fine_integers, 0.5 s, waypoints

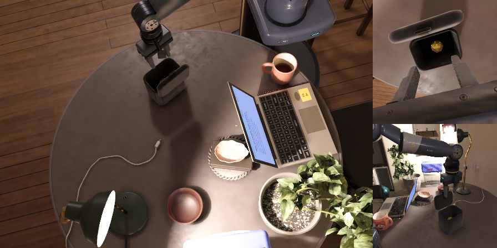R 218 -514 242, 7 3 -100, 45 -89 0, 56. Camera 942 -511 1450, -36 2 -93, 24 97 -7
21831,-51364,24212,-30372,-7209,-1181,5620

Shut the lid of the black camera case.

28839,-47944,25212,-30328,-7201,-1368,5620
